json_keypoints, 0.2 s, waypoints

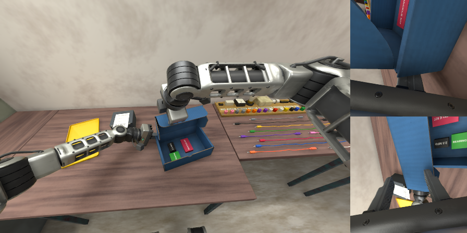R 441 -11 249, 50 14 -85, -83 -22 -52, 55. L 499 29 37, 22 -86 -47, -12 45 -88, 0. Base. Camera 122 -7 538, 72 -6 -69, -9 -100 0
{"right": {"points": [380.7, -28.3, 351.5, 471.4, -3.0, 268.3, 409.9, -19.4, 229.6]}, "left": {"points": [472.2, 132.0, 93.2, 497.4, 33.7, 28.4, 499.8, 24.7, 46.1]}, "base": [0.0, 0.0, 0.000]}

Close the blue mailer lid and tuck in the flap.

{"right": {"points": [356.3, -35.2, 323.7, 446.9, -9.9, 240.3, 385.1, -26.3, 201.7]}, "left": {"points": [472.1, 131.9, 93.4, 497.4, 33.7, 28.5, 499.8, 24.7, 46.1]}}
